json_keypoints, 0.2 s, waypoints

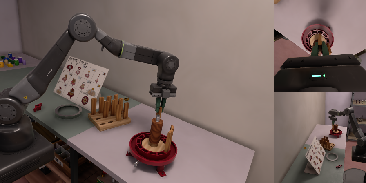R 512 -440 232, 0 1 -100, 77 -64 -1, 11. Base. Camera -235 -815 643, 76 52 -38, 60 -79 11
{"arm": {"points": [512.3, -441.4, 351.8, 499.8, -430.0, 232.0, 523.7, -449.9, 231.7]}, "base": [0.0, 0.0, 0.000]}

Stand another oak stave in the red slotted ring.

{"arm": {"points": [515.0, -483.6, 347.2, 506.4, -477.6, 227.2, 523.2, -488.3, 227.1]}}
